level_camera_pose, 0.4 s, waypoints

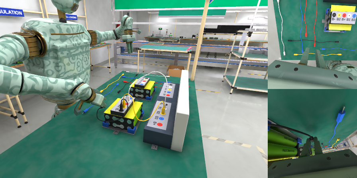R -162 388 652, 30 73 62, -90 0 43, 13. L -25 181 1106, 12 99 -7, -51 0 -86, 23. Base. Camera 431, 1 41 91, 100 -1 0
R460597413530573562410500543013 L494545527512599493449500414023 B500500500

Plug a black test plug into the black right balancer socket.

R459557407510591540403501522000
